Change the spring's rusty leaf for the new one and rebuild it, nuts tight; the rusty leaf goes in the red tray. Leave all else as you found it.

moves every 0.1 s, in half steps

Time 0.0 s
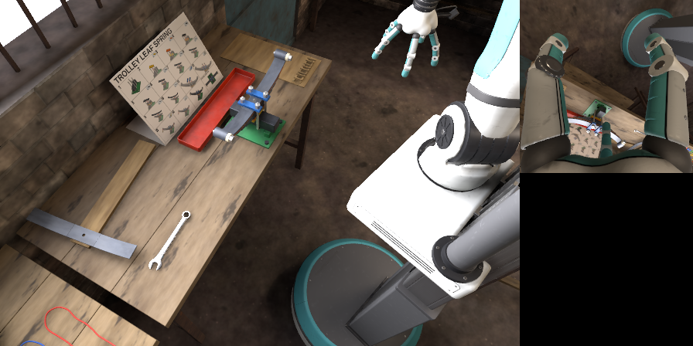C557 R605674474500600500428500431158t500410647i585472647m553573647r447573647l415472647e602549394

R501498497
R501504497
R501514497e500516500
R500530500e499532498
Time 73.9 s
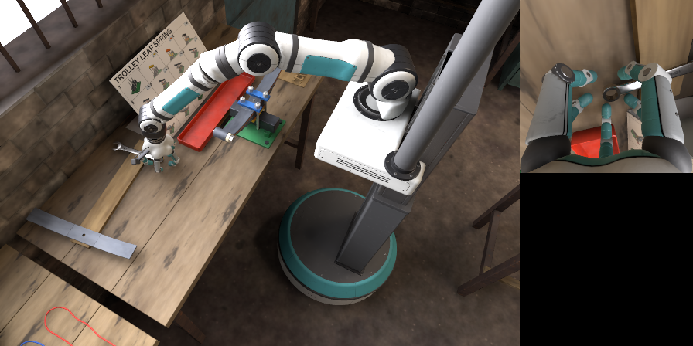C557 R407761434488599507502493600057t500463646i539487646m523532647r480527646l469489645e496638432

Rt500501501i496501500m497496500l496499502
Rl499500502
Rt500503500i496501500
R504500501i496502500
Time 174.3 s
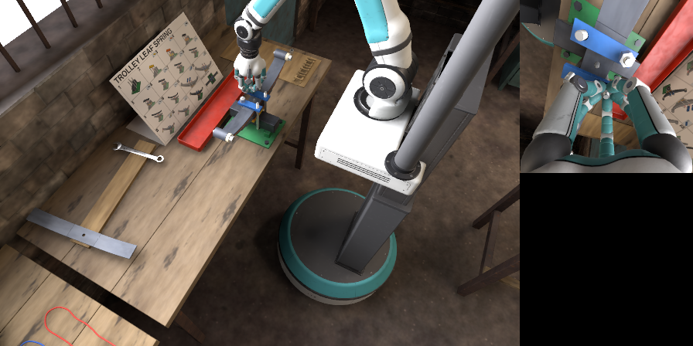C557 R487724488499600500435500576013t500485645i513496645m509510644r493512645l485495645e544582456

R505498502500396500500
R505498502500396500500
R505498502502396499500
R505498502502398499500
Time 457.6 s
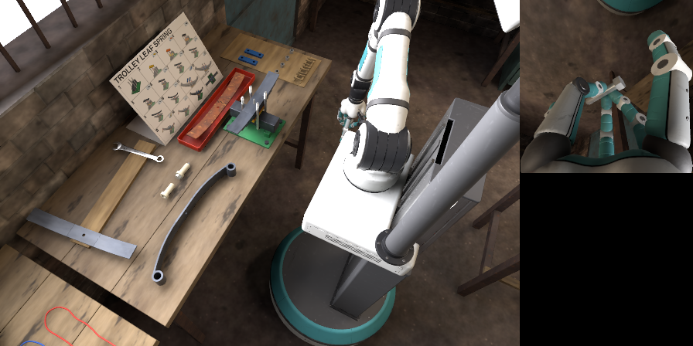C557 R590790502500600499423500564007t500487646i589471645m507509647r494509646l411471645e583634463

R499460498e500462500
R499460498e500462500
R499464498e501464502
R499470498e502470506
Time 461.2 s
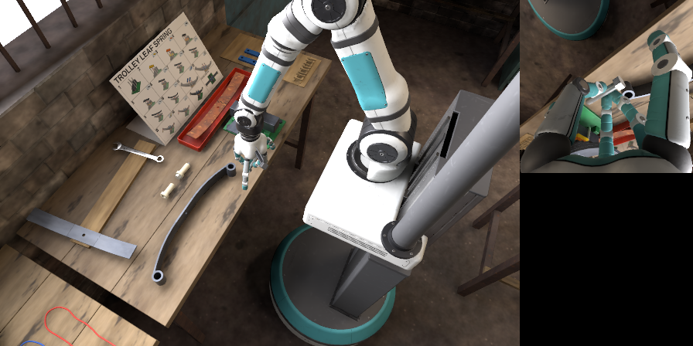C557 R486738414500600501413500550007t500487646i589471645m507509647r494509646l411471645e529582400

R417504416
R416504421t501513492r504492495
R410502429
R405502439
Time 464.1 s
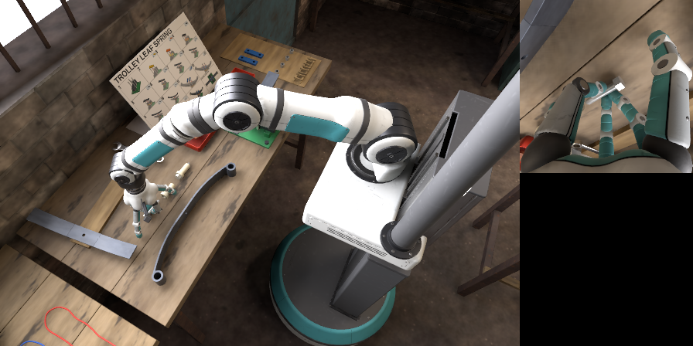C557 R405760384500600501413500550007t500487646i589471645m507509647r493509646l411471645e485633384

R503512503502502499500
R503508503
R503504501
R503500501
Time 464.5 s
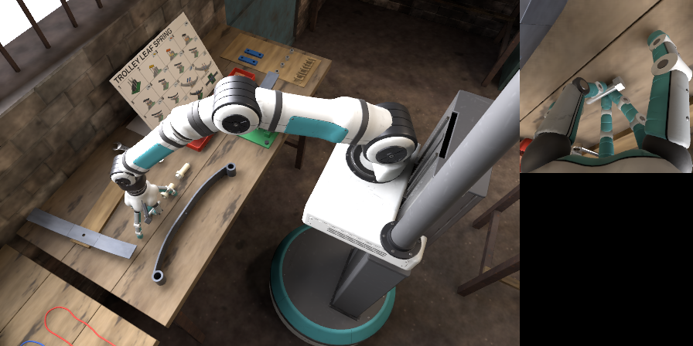C557 R405762385501600501414500550007t500487646i589471645m507509647r493509646l411471645e485635384

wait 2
Rt500507496m497494497r502496498
Rt500500501m500499500r500499500
Rt500499500m500501500r500501500
Rm500501500r499501500
Rt500500499m501501500
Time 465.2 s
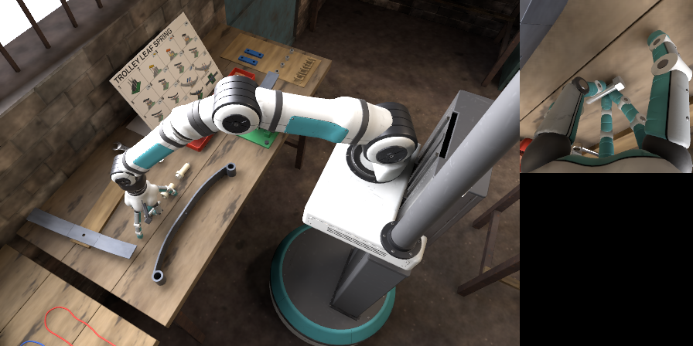C557 R405762385501600501414500550011t500485646i589471645m507510647r493511647l411471645e485635384

Rt500499499i502499499m501501499r499501499l498500499
Rt500495499i503499499m504505499r496505499l497499499
Rt500490500i513496493m507510499r493509500l488496493
Rt500487500i516495491m508511499r492511500l487496492
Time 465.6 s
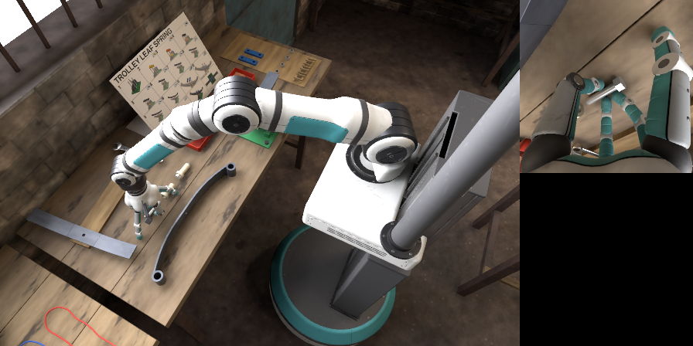C557 R405762385501600501414500550025t500478646i596469642m511516646r488516646l405469642e485636384

Rt500488501i515495490m508510501r493510501l487496492
Rt500490501i511496491m507509501r494509501l489496492
Rt500495501i505498496m504506501l491497493
Ri508497493l492497494
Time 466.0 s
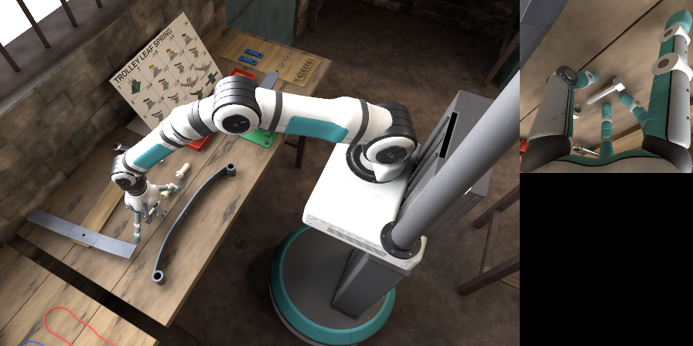C557 R405762385501600501414500550048t500467647i607465634m519525647r482526647l392465633e485636384

Rr499501500
Ri504499496
hold
hold
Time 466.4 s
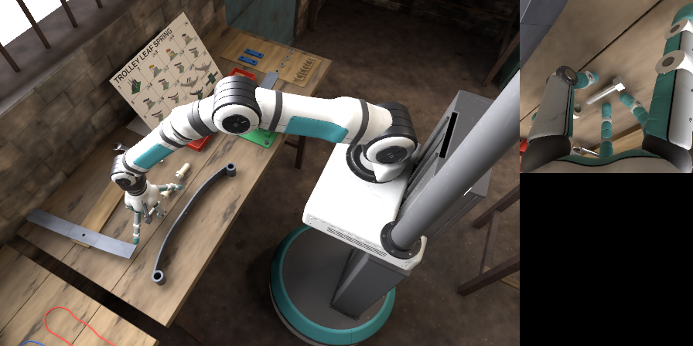C557 R405762385501600501414500550049t500467647i610464632m519526647r481526647l388463630e485636384

Ri503499497
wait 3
Ri502499498
R504498501
hold
Ri500500499
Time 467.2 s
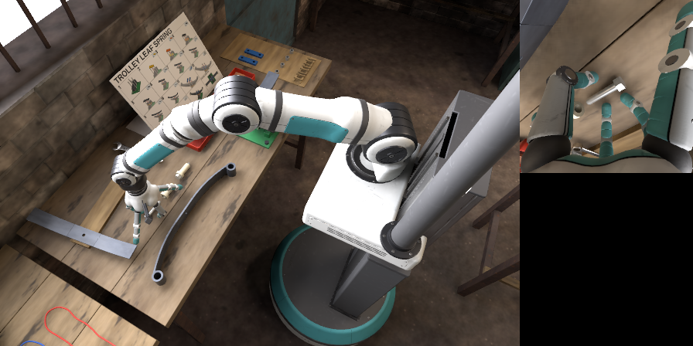C557 R405762385501600501414500550049t500467647i613463629m519527647r481526647l388463630e485635384

hold
hold
R504484501i503499497
R504468501i504499496
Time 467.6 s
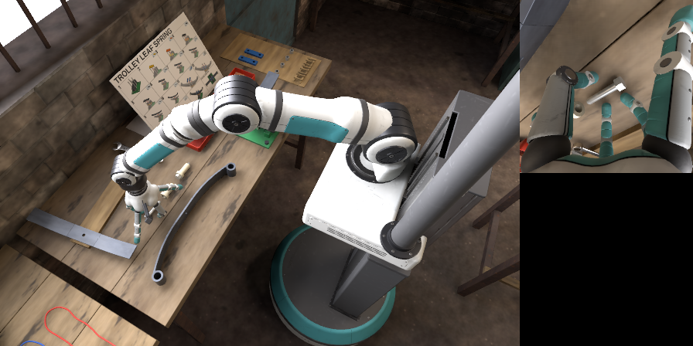C557 R405761385501600501414500550049t500467647i609464632m519527647r481526647l388463630e485634384

R503454501i504499496
R503452501i504499496
R503456501498500501500
R503464501
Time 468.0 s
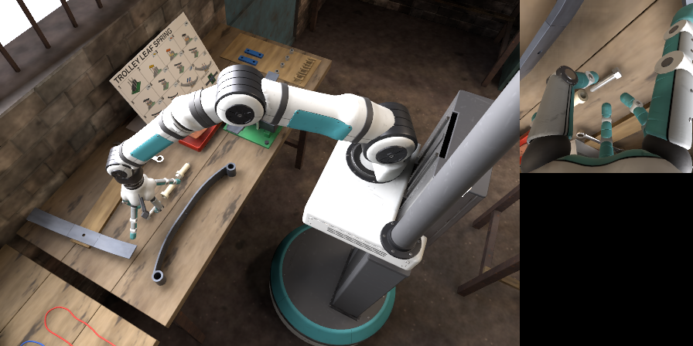C557 R405751385500600501414500550049t500467647i611464631m519527647r481526647l388463630e487628384

R503480501
hold
hold
hold
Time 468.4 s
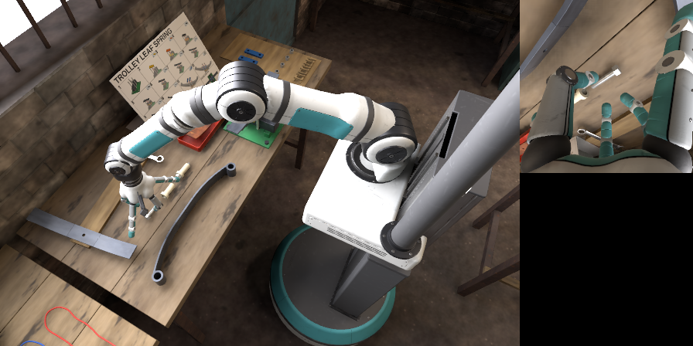C557 R405749385500600501414500550049t500467647i611464631m519527647r481526647l388463630e488626384

hold
Rt500492502m505506502r495507502
R503496501t500475505m516521505r484522505
Rt500457503m527537503r473537503
Rt500452498m528539498r472539498
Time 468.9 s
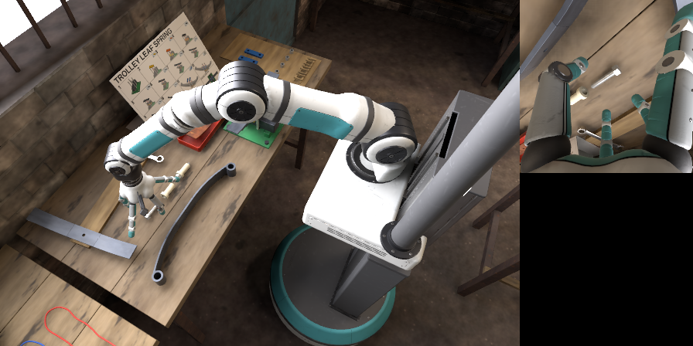C557 R405749385500600501414500550113t500435652i611464631m538552652r462552652l388463630e488626384

Rt500467495m520528495r480528495
Rt500483495
hold
Rr498502499
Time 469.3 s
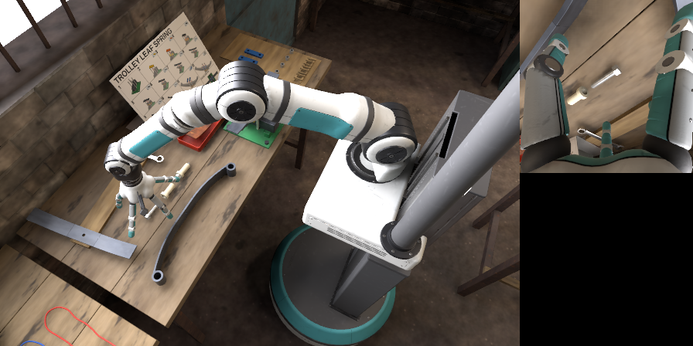C557 R405749385500600501414500550158t500410647i611464631m552572647r448572647l388463630e488626384

Rm501501499
R503498501500502500500t500507500i502499498m499499499r501499499
R500498506500510500500t500511500m497496499r503495499
R499498515499524503500t500512500m495493500r505493500
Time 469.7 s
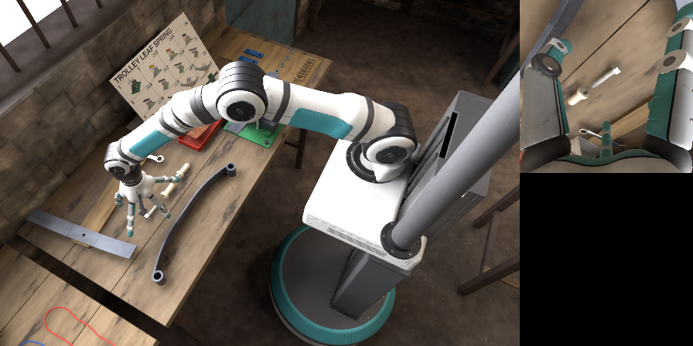C557 R405749386500600501417500555153t500418647i612464630m550569647r450569647l388463630e488627384

R494498525499540503500t500510500m494492500r506492500
R491498530500552500500t500507500i501500499m494492500r506492500
R489500535500560500500t500505500m494492500r506491500
R486498539501564502500t500504500m494491500r506491500
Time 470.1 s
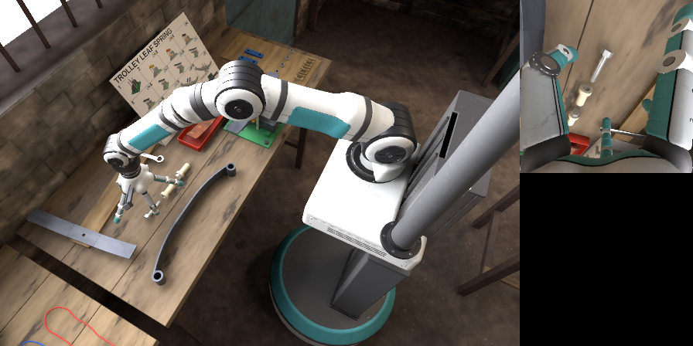C557 R402749393500600500446500584130t500427647i611464631m543559647r457559647l388463630e487629388

R488498538500566500500t500505500m493491500r506491500
R489498537500566500500t500506500m493491500r507491500
R488498538501566502500t500507500m493491500r507491500
R488500538501564502500t500507500m493490500r507491500
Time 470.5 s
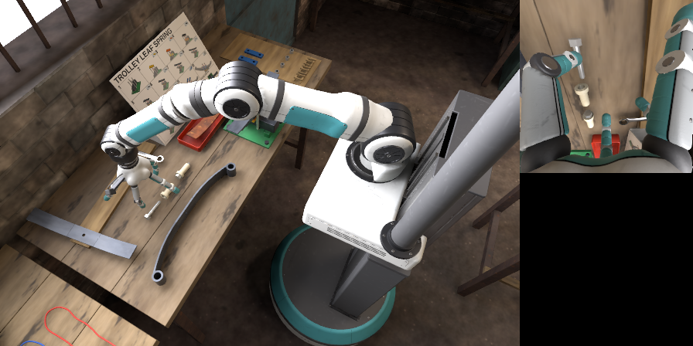C557 R399750401500600501494499600107t500435647i611464631m535549647r465548647l388463630e486633392

R489500535500560500500t500507500m493490500r507491500
R489498531500554500500t500508500m493490500r507491500
R493498523500540500500t500508500m493490499r507490499
R496496514501524502500t500508500m493490495r507490495
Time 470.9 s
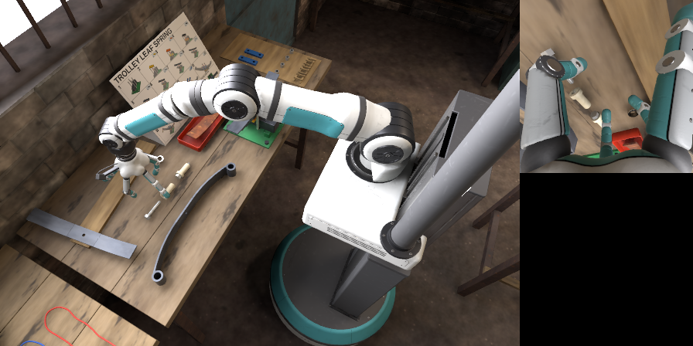C557 R396750407500600500530500596083t500444647i611464631m527537646r473538646l388463630e485637395

R502498506503512501500t500509500m493490491r507490491
Rt500510500m497495494r504495494
R503498501500500500500t500511497m498497495r502497495
Rt500511493
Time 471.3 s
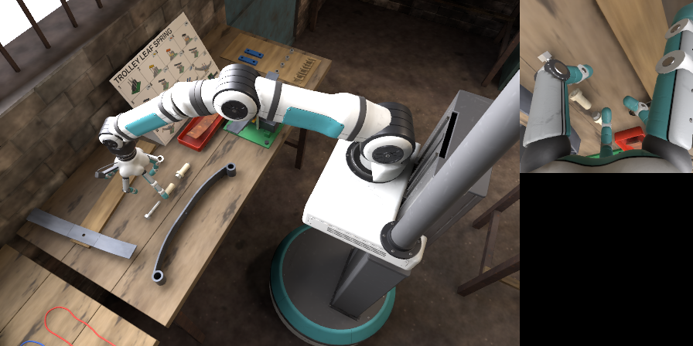C557 R396750407500600501533499594062t500456645i611464631m521529638r479530639l388463630e485638395

Rt500506496m500500499r500499500
Rt500503501i501500499m498497498r502496498l501501501
Rt500501498i502499498m500500499r500500499l499500499 B501503500
Rt500503496m500501501r499501501 B503513500
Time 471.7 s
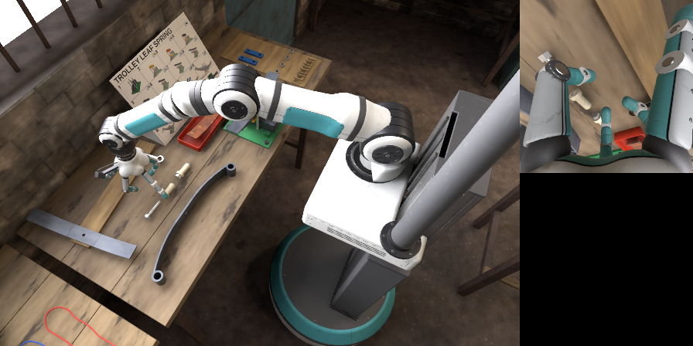C557 R396750407500600501533499594055t500462642i611464631m520528637r479528637l388464630e485638395

Rt500504497i501499499m499499501r501500501l501500501 B506526500
Rt500502497i502499498m501501500r500501500l499500500 B509538500
B512547500
R501498496 B514554500
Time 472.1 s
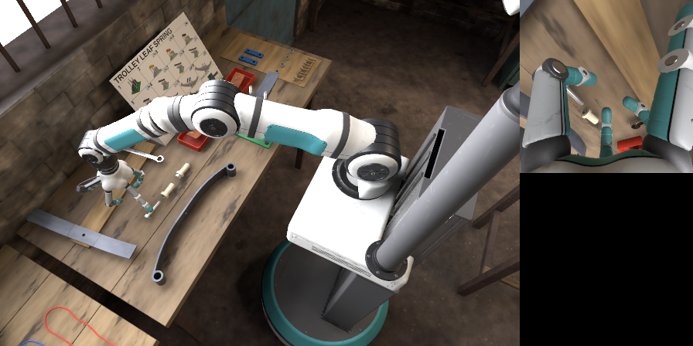C557 R383750393500600501533499595055t500465638i613463629m521529637r479529637l387464630e474638383

B515558500
B515560500
B514558500
Rl498499498 B513554501
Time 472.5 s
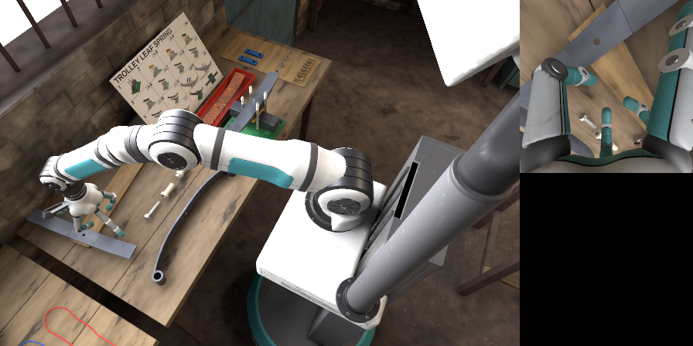C557 R366750372500600501533499595056t500464638i613463629m521529637r479529637l389464631e457638363

B512546501
B510537500
Rl500500499 B506526500
B503513500
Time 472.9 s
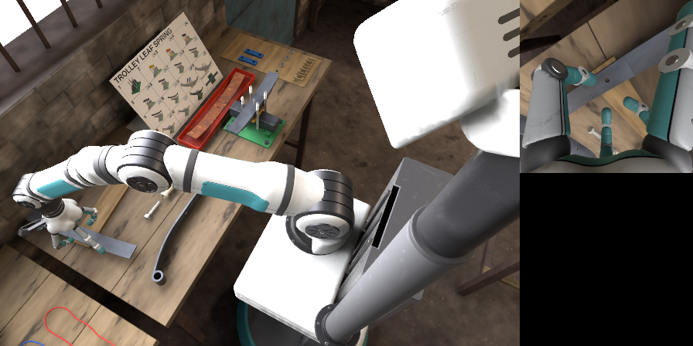C557 R356750361500600501533499595056t500464638i613463629m521529637r479529637l388464630e445637350

hold
hold
Rl500500501
hold
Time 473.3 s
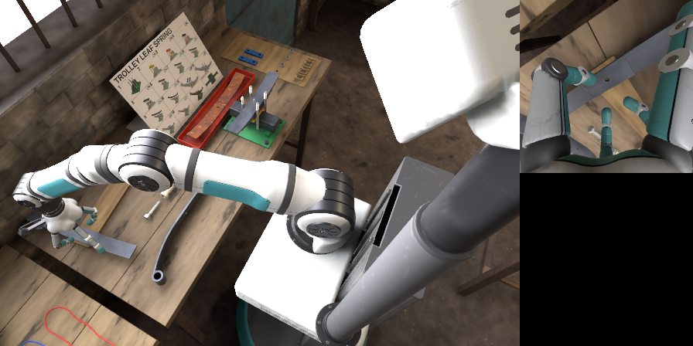C557 R356750361500600501533499595056t500464638i613463629m521529637r479529637l387463629e445637349

Rl500500501
hold
hold
R503498501l499500499
R502508506
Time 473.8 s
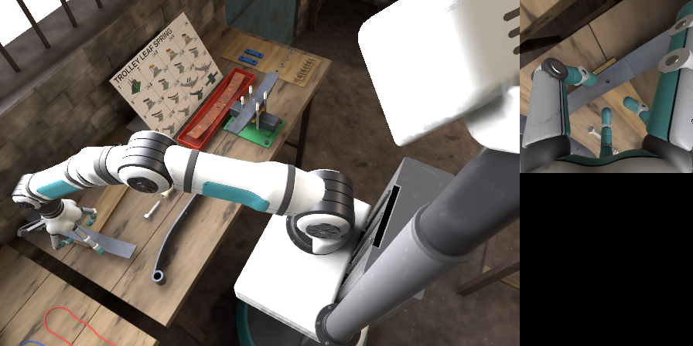C557 R356750361500600501533499595056t500464638i613463629m521529637r479529637l388464630e445638349

R503518508500502500500
R503522509l498499498
R501518508
R502510506
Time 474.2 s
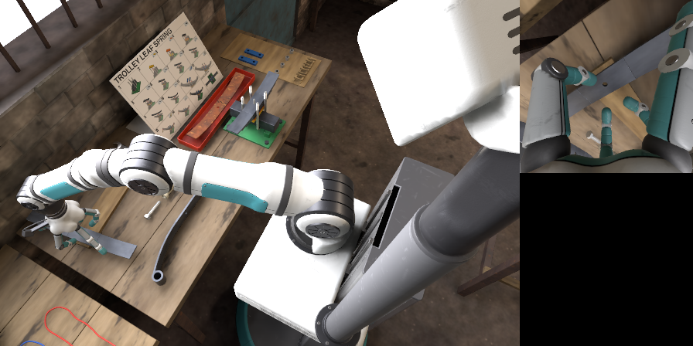C557 R355755363500600501533499594056t500464638i613463629m521529637r479529637l388464630e444642350

Rl500500499
hold
hold
R504510501
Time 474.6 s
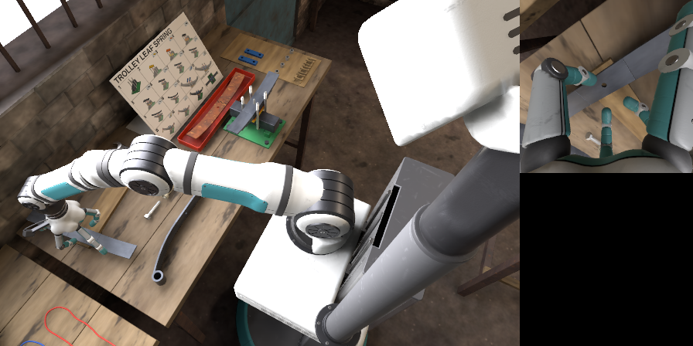C557 R356755363500600501533499594056t500464638i613463629m521529637r479529637l388464629e444642350

R504524501l500500501
R504528501
R503520501l500500501
R504510501
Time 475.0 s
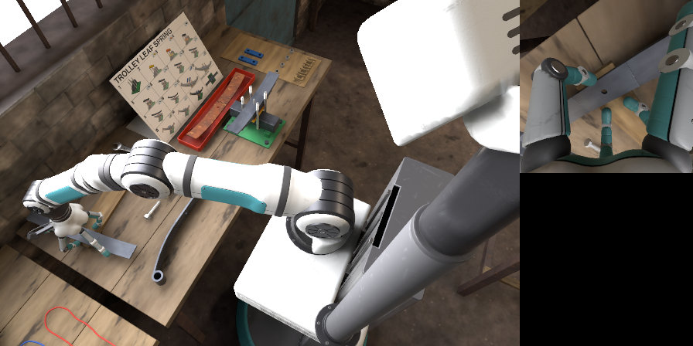C557 R356761363500600501533499594056t500464638i613463629m521529637r479529637l387463629e443646350

R504502501
Rl499500499
Rt500499500
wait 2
R504500501l498499498
R504502501
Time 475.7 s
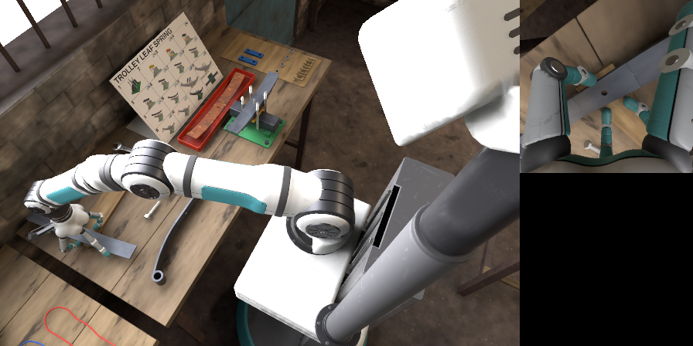C557 R356761363500600501533499594056t500464637i613463629m521529637r479529637l388464630e443646350

hold
hold
R505504502500500500500t500501499m499498498r501498498
R505506502t500505496m497496495r503496495
R506508504m497496496
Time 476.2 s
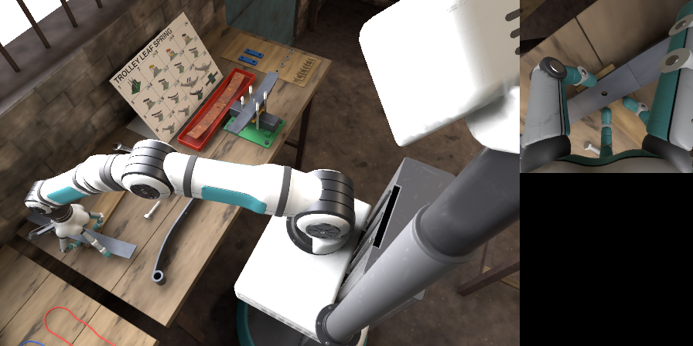C557 R356761363500600501533499594052t500466635i613463629m520528635r480528635l387463629e443646350

R504508505t500502500m497496498r503496498
Rt500498503m497496499r502496499
Rm497496500r503496500
Rm500500499r503495499
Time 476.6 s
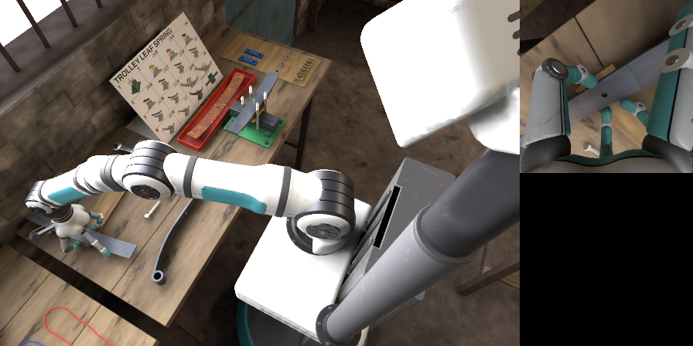C557 R356762363500600500533500594046t500465634i613463629m517524633r483524633l387463629e443647350

Rt500506498i499500501m498497498r502497498l501500501
Rt500514493i497501503m495492494r505492494l503501503
Rt500521488i494502505m490487490r509487489l506502506
Rt500521488i493503507m490485489r509485489l507503507
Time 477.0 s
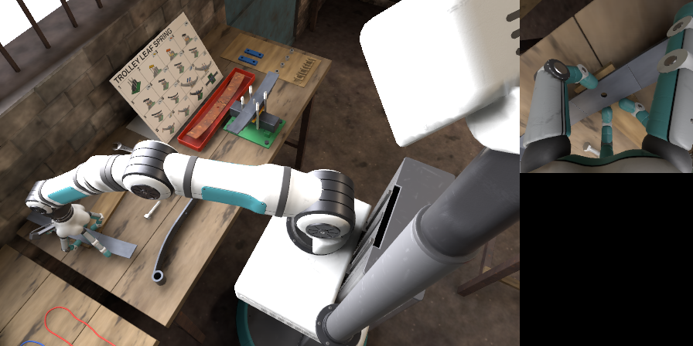C557 R356762363500600500533500594043t500467633i610464632m515524632r485523632l389464631e443647350

Rt500521487i494502505m491484489l507503506
Ri494502505m494483490r507483489l507503506
Ri494502505l507503505
Ri494503505l505503504
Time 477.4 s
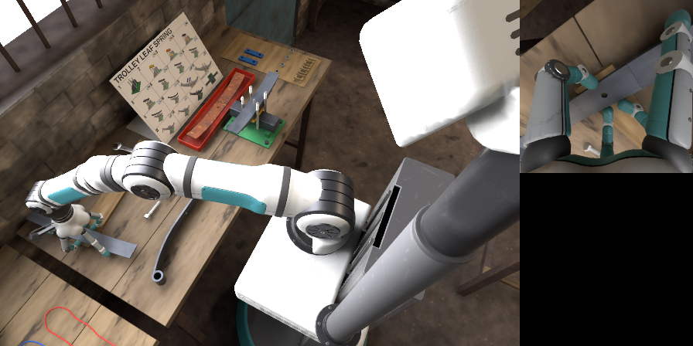C557 R356762363500600501534499594042t500468633i605465636m513524632r486524632l396465636e443647350

hold
Rm495482490r506482490l506504504
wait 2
R506500504m496482489r505482489l506504504
R506496504
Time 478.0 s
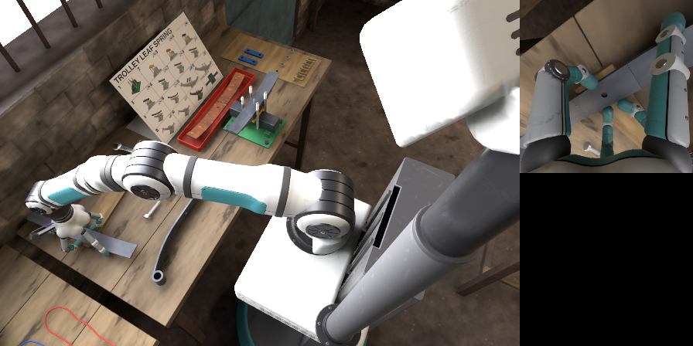C557 R356762363500600501533499594042t500468633i603464637m513524632r486524633l400465639e443647350

R506492504498500501500
R503490503m497481489r504482489l506504504
R503486503498500501500
R503482501
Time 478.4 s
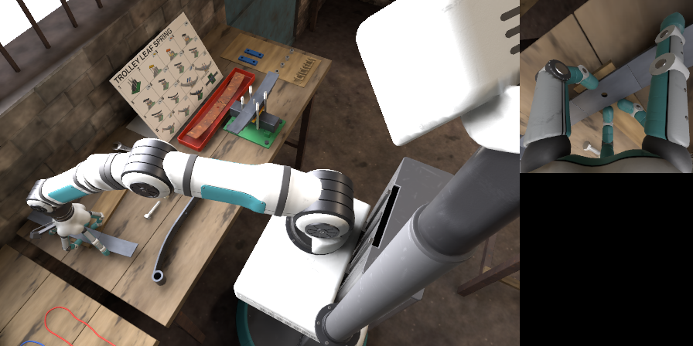C557 R356762364500600500533500594042t500468634i602465638m513524632r486524633l402465640e443646351

Rr503481489l506505504
hold
hold
Rt500521486i498503502m498481489l506505504
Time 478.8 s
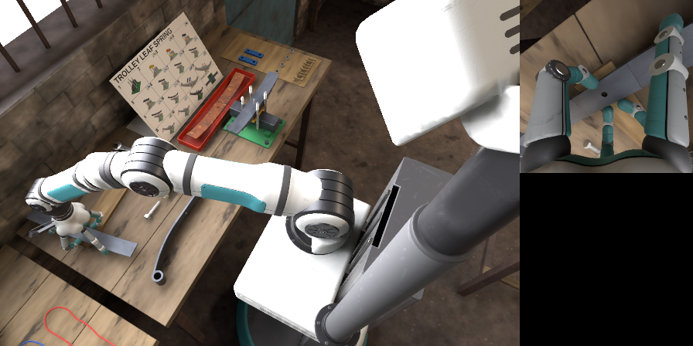C557 R356761364500600500533500594042t500468634i602464638m513524632r487524633l404466641e443645351

R503490501
R503478501498500501500t500521485m499480489r502481489
R503462501497500503500
R505444502497500503500
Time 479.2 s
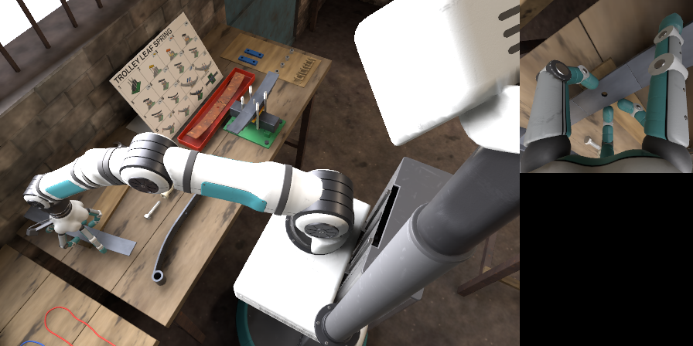C557 R356756364499600499533502594042t500468634i601464638m514524633r487524633l406466642e444642351

R505430502m500480489r501481489
R503412501
R502404499
R503402501t500522484r500481489
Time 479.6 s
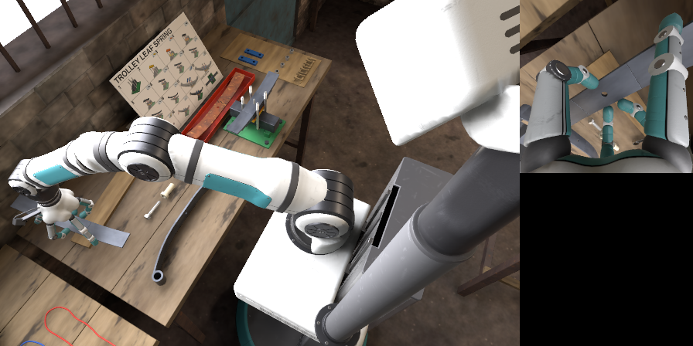C557 R356738364499600498533502594042t500468634i601464638m514524633r487524633l406466642e447630351

R508406504
R517410513500496500500
R529416524500492500500t500521484m501480489r499480489
R542428536498488501500
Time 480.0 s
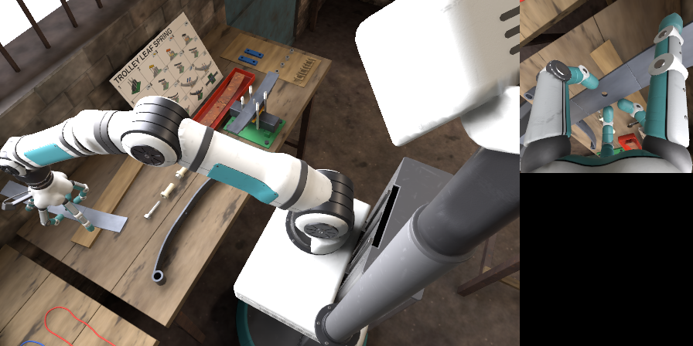C557 R361721367498600498529502596042t500468634i601464638m514524633r486524633l406466642e453617351

R553444545498484501500
R562462553500482500500m502480490r498480490
R566476556499482498500
R568488557499480498500
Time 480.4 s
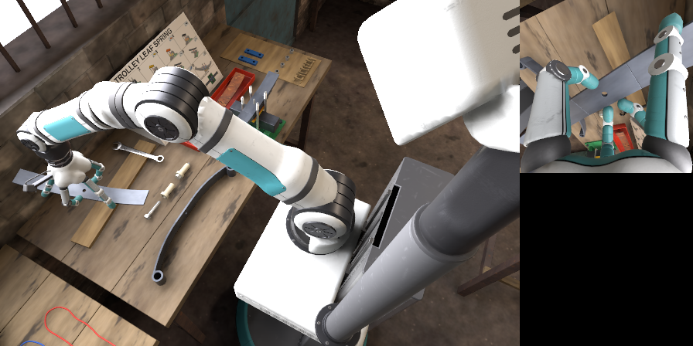C557 R374714379499600497516503599042t500468634i601464638m514524633r486524633l406466642e462606356

R568492557500480500500
R568494557500480500500m503480490r497480490
R568492557500480500500
R569494559500480500500
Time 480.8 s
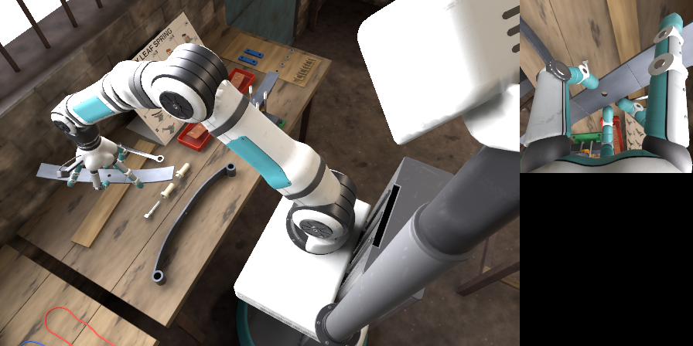C557 R388714391499600497500503600042t500468635i601464638m514524633r486524633l406466642e469598361

R569492559500480500500m504479490r497480490
R568494557500480500500
R568494557502480499500
R569492559501480497500
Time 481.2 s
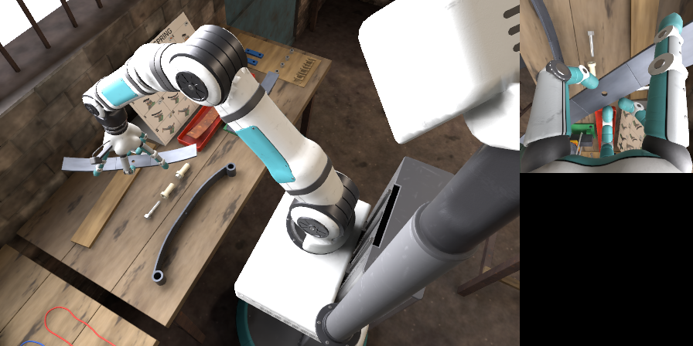C557 R403715404499600498484502599042t500468635i601464638m515523633r485523634l406466642e477594365

R568492557499480498500
R566494558500482500500
R566494558500482500500m504479489r496480489
R568494557500480500500
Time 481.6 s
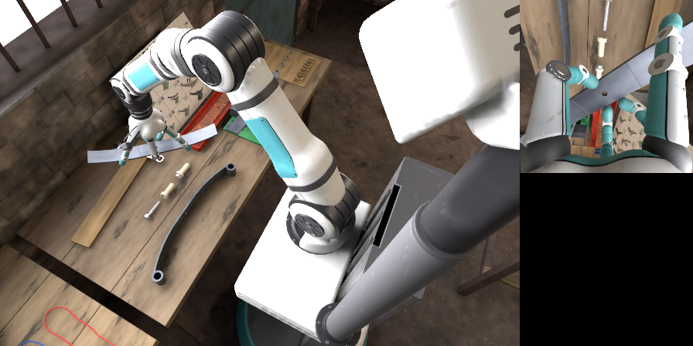C557 R418714417500600497469502595042t500468635i601464638m515523633r485523634l406466642e484591370

R568494557500480500500
R568494557500480500500
R568492557500480500500
R568494557500480500500
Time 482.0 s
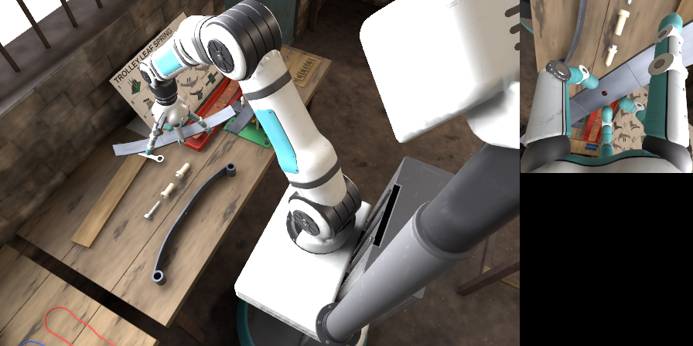C557 R433715429500600497454503589043t500468635i601464638m516523633r484523634l407466642e490589375

R566494558502480499500
R566494556501480497500
R567494555499482498500
R568494557500482500500
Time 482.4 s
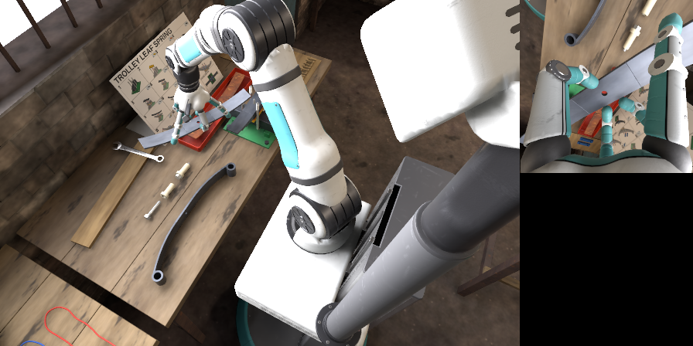C557 R447715442501600497442503581043t500468635i601464638m516523633r484523634l407466642e496589380

R568494557500480500500
R566494556500480500500
R566494556502480499500
R567492555502480499500
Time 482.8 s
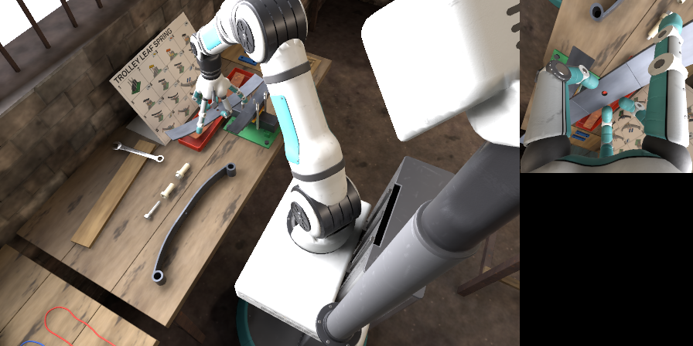C557 R462715455501600498429502571043t500468635i601464638m516523633r484523634l407466642e501590385

R567492553500480500500t500521484r496480490
R567494555500480500500
R567496555501480497500
R566496556501480497500
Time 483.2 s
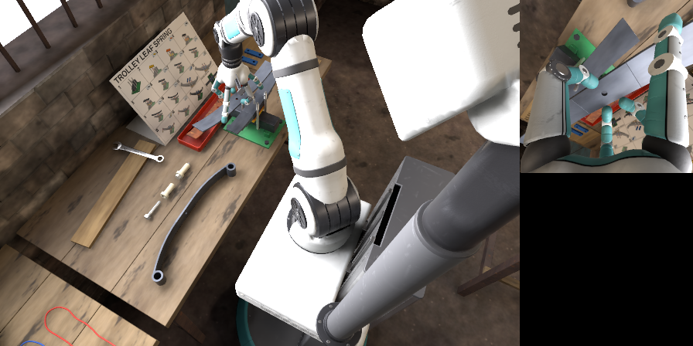C557 R477715467502600498419503559043t500468635i601464638m516523633r484523634l407466642e507592391

R564496552500482500500
R559500548500484500500
R550504540502486499500
R532510525502490499500
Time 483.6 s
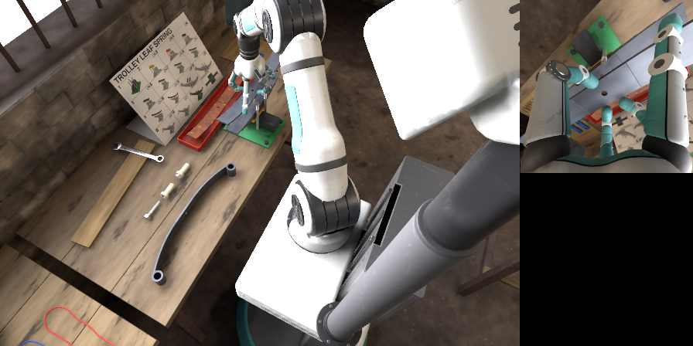C557 R489717478501600498412502548043t500468635i601464638m516523633r484523634l407466642e512596398

R516510509
R505504502
hold
hold
hold
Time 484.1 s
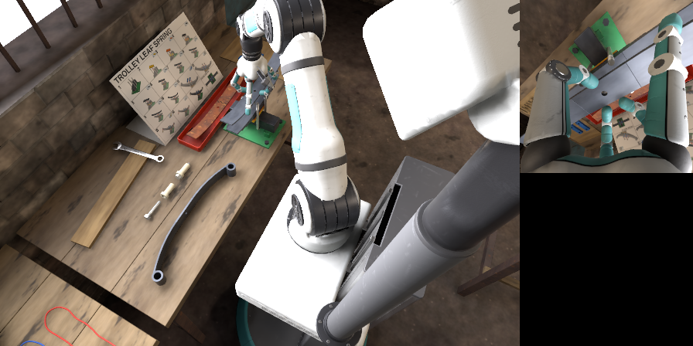C557 R490719479502600498412502548043t500468635i601464638m516523633r484523634l407466642e512598400

hold
R501492496
R500492494
R500492494
hold
